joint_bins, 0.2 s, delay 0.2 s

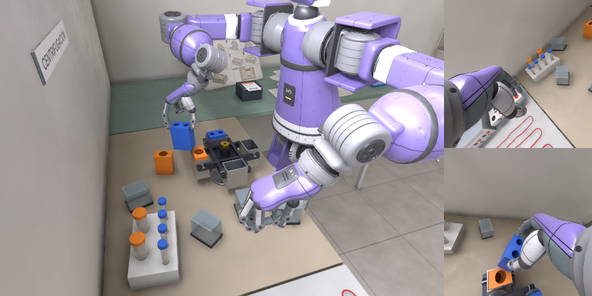R joints 103 34 -98 124 59 -102 140, 415 -91 226, 8 17 -98, 67 -74 -8, 57, tips 15 10 124, 23 82 125, 6 82 125, -10 42 56. L joints 98 80 -88 97 99 -54 -16, 467 369 252, 0 0 -100, -86 50 0, 33, tips 15 -22 124, 24 -70 125, 6 -71 125, -10 -41 66. Torso joints 526. Base. Camera 733 610 657, -46 -68 -56, -83 56 0

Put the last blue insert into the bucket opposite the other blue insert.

126 111 131 134 127 131 123 113 128 128 128 128 128 128 128 128 128 128 128 128 128 128 128 128 128 128 128 89 128 128 128 128 128 128 128 128 128 128 128 128 128 128 128 128
